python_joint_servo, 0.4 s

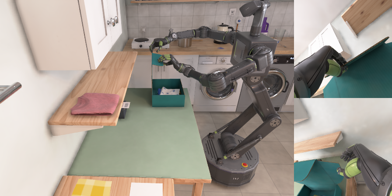R joints 91 50 -94 72 120 -19 30, 698 -220 1134, 29 79 -54, 96 -23 18, 32, tips 15 23 124, 21 70 125, 4 70 125, -12 70 121, -28 72 109. L joints 69 23 -89 89 -54 -76 108, 657 54 1141, 99 2 -11, -11 1 -99, 1, tips 16 -37 124, 21 -53 126, 4 -53 124, -13 -51 122, -27 -59 109. Torso joints 459. Base. Camera 668 1381 1625, 6 -86 -51, -100 -5 -3
right.servo_j([1.596, 0.871, -1.641, 1.257, 2.101, -0.324, 0.522])
right.gripper.move(0.032)
right.move_thumb(0.015, 0.023, 0.124)
right.move_index(0.021, 0.070, 0.125)
right.move_middle(0.004, 0.070, 0.125)
right.move_ring(-0.012, 0.070, 0.121)
right.move_little(-0.028, 0.072, 0.109)
left.servo_j([1.199, 0.403, -1.562, 1.553, -0.943, -1.321, 1.883])
left.gripper.move(0.001)
left.move_thumb(0.016, -0.037, 0.124)
left.move_index(0.021, -0.053, 0.126)
left.move_middle(0.004, -0.053, 0.124)
left.move_ring(-0.013, -0.051, 0.122)
left.move_little(-0.027, -0.059, 0.109)
torso.move(0.459)
base.move(0.000, 0.000, 0.000)

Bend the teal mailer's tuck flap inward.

right.servo_j([1.596, 0.871, -1.640, 1.256, 2.102, -0.324, 0.521])
right.move_little(-0.027, 0.072, 0.110)
left.servo_j([1.202, 0.403, -1.556, 1.561, -0.923, -1.316, 1.869])
left.gripper.move(0.000)
left.move_thumb(0.015, -0.042, 0.123)
left.move_index(0.020, -0.047, 0.124)
left.move_middle(0.004, -0.052, 0.124)
left.move_ring(-0.012, -0.048, 0.120)
